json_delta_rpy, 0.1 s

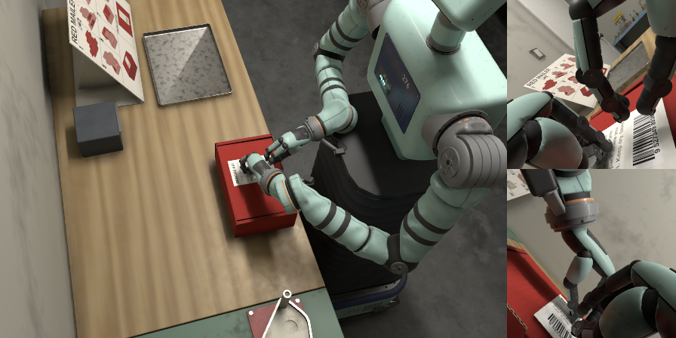R 328 -18 107, 62 12 -78, 76 16 63, 4, tips 13 31 104, 18 49 105, 4 47 105. L 389 -15 88, 18 -38 -90, -38 82 -43, 0, tips 12 -42 100, 21 -39 104, 3 -41 105. Base. Camera 612 659 1216, -18 -50 -85, -97 24 6

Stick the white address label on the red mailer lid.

{"right": {"position": {"x": 7.4, "y": 0.2, "z": -3.9}, "rotation": {"roll": 0.1, "pitch": 0.1, "yaw": 0.0}, "grip": 0.00, "thumb": {"thumb_x": 0.0, "thumb_y": 1.2, "thumb_z": 0.0}, "index": {"index_x": 0.0, "index_y": -1.1, "index_z": 0.0}, "middle": {"middle_x": 0.0, "middle_y": -1.8, "middle_z": 0.0}}, "left": {"grip": 0.01}}
